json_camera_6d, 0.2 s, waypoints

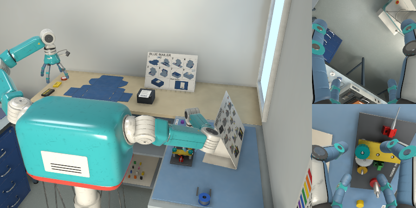R 194 241 1755, 0 87 49, -67 -36 65, 67, tips 0 -40 123, 40 0 123, 0 40 123, -40 0 123. L -544 -153 1670, 0 87 49, 98 10 -18, 126, tips 0 73 123, 73 0 123, 0 -73 123, -73 0 123. Base. Camera 1175, 0 -87 -49
{"right": {"position": [0.194, 0.241, 1.755], "rotation": [-0.740, 0.332, -0.585, -0.673, -0.361, 0.646], "gripper": 0.067, "thumb": [0.000, -0.040, 0.123], "index": [0.040, 0.000, 0.123], "middle": [0.000, 0.040, 0.123], "ring": [-0.040, 0.000, 0.123]}, "left": {"position": [-0.544, -0.153, 1.670], "rotation": [0.203, -0.480, 0.854, 0.979, 0.097, -0.178], "gripper": 0.126, "thumb": [0.000, 0.073, 0.123], "index": [0.073, 0.000, 0.123], "middle": [0.000, -0.073, 0.123], "ring": [-0.073, 0.000, 0.123]}, "base": [0.000, 0.000, 0.000]}

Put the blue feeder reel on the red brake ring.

{"right": {"position": [0.214, 0.281, 1.674], "rotation": [-0.785, 0.303, -0.540, -0.619, -0.383, 0.685], "gripper": 0.067, "thumb": [0.000, -0.039, 0.123], "index": [0.040, 0.000, 0.123], "middle": [0.000, 0.041, 0.123], "ring": [-0.040, 0.000, 0.124]}, "left": {"position": [-0.544, -0.153, 1.669], "rotation": [0.198, -0.482, 0.853, 0.980, 0.095, -0.174], "gripper": 0.126, "thumb": [0.000, 0.073, 0.123], "index": [0.073, 0.000, 0.123], "middle": [0.000, -0.073, 0.123], "ring": [-0.073, 0.000, 0.123]}, "base": [0.000, 0.000, 0.000]}
